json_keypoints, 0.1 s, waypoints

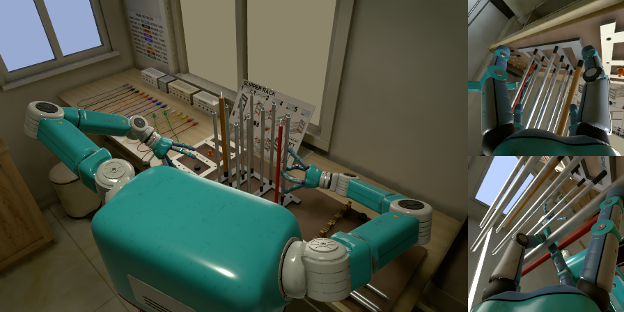R 492 -30 195, -10 99 0, -99 -10 0, 5, tips 0 -9 122, 96 0 109, 0 9 123, -96 0 109. L 377 321 191, 23 -72 -66, 9 69 -72, 126, tips 0 73 123, 73 0 123, 0 -73 123, -73 0 123. Base. Camera -363 -321 946, 69 40 -61, 48 -88 -3
{"right": {"points": [504.8, -149.2, 195.4, 504.7, -28.5, 195.1, 479.8, -31.1, 195.2], "thumb": [0.0, -9.1, 122.4], "index": [95.8, 0.0, 108.9], "middle": [0.0, 9.4, 122.9], "ring": [-96.0, 0.0, 108.8]}, "left": {"points": [349.8, 407.3, 270.2, 383.8, 371.5, 138.7, 370.8, 271.0, 243.9], "thumb": [0.0, 72.7, 123.4], "index": [73.0, 0.0, 123.0], "middle": [0.0, -72.8, 123.3], "ring": [-73.0, 0.0, 123.1]}, "base": [0.0, 0.0, 0.000]}

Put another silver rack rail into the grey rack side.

{"right": {"points": [505.6, -148.3, 185.7, 502.2, -28.0, 185.4, 482.3, -30.2, 185.2], "thumb": [0.0, 15.8, 102.1], "index": [88.6, 0.0, 115.2], "middle": [0.0, -26.9, 89.0], "ring": [-89.4, 0.0, 114.4]}, "left": {"points": [349.6, 407.4, 270.4, 383.5, 371.6, 138.9, 370.2, 270.9, 243.9], "thumb": [0.0, 72.6, 123.5], "index": [72.4, 0.0, 122.8], "middle": [0.0, -73.2, 123.1], "ring": [-72.3, 0.0, 122.8]}, "base": [0.0, -0.1, 0.001]}
